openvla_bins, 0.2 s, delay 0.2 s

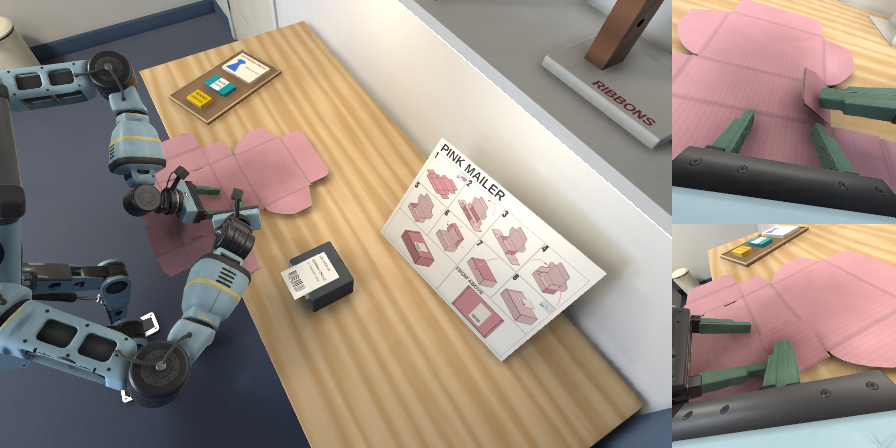R -256 -51 1095, -14 -44 89, 98 -16 8, 0. L -316 -59 1126, 70 -1 71, 49 74 -47, 76. Base. Camera 1694, 0 -54 -84

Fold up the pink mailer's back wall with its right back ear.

137 139 116 125 120 114 0 128 128 128 128 128 128 177 128 128 128
